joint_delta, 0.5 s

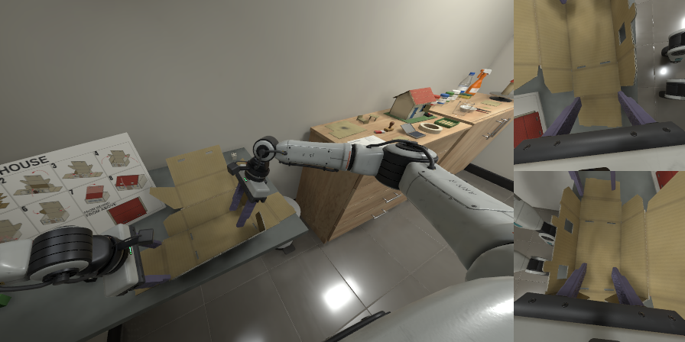R joints 75 37 -85 87 -84 69 -48, 500 -93 55, -3 40 -92, 100 7 0, 60. L joints 102 45 -126 121 -115 48 4, 442 150 39, 29 -19 -94, -95 -18 -26, 88. Torso joints 362. Base. Camera 150 -30 541, 72 -28 -64, -36 -93 0

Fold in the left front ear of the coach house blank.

R461479485472476458486500 L447462556562430576615482 T497 B500500500
